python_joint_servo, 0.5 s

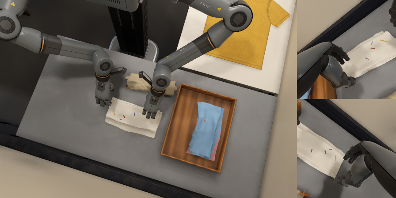R joints 86 23 -116 111 33 -67 133, 442 91 110, -4 7 -100, 100 -1 -4, 50, tips 17 14 124, 27 80 125, 6 80 125, -16 80 121. L joints 8 87 -55 128 12 -39 84, 436 286 108, -4 -7 -100, -100 -1 4, 50, tips 17 -14 123, 27 -80 125, 6 -80 125, -16 -80 121. Torso joints 768. Base. Camera 613 338 1165, -19 -6 -98, -28 96 0
right.servo_j([1.505, 0.404, -2.018, 1.936, 0.576, -1.174, 2.326])
right.gripper.move(0.050)
right.move_thumb(0.017, 0.014, 0.124)
right.move_index(0.027, 0.080, 0.125)
right.move_middle(0.006, 0.080, 0.125)
right.move_ring(-0.016, 0.080, 0.121)
left.servo_j([0.132, 1.518, -0.963, 2.230, 0.203, -0.688, 1.467])
left.gripper.move(0.050)
left.move_thumb(0.017, -0.014, 0.123)
left.move_index(0.027, -0.080, 0.125)
left.move_middle(0.006, -0.080, 0.125)
left.move_ring(-0.016, -0.080, 0.121)
torso.move(0.768)
base.move(0.000, 0.000, 0.000)

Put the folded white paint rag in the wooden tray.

right.servo_j([1.462, 0.292, -1.992, 1.850, 0.623, -1.204, 2.348])
right.move_thumb(0.017, 0.013, 0.123)
right.move_index(0.026, 0.080, 0.125)
right.move_middle(0.006, 0.080, 0.124)
left.servo_j([0.090, 1.572, -0.967, 2.167, 0.215, -0.551, 1.436])
left.move_thumb(0.017, -0.014, 0.124)
left.move_ring(-0.015, -0.080, 0.121)
base.move(0.000, 0.000, 0.001)
